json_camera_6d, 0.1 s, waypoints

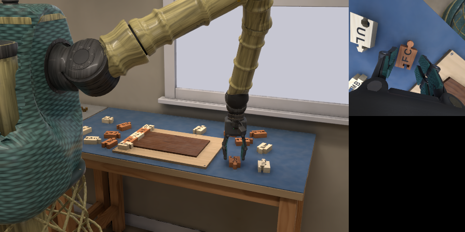R 235 148 1499, 1 94 33, -99 -3 10, 55. Base. Camera 678, -1 -95 -33
{"arm": {"position": [0.235, 0.148, 1.499], "rotation": [-0.102, 0.328, -0.939, -0.995, -0.026, 0.099], "gripper": 0.055}, "base": [0.000, 0.000, 0.000]}

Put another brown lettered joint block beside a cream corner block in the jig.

{"arm": {"position": [0.238, 0.165, 1.505], "rotation": [-0.111, 0.323, -0.940, -0.994, -0.030, 0.108], "gripper": 0.055}, "base": [0.000, 0.000, 0.000]}
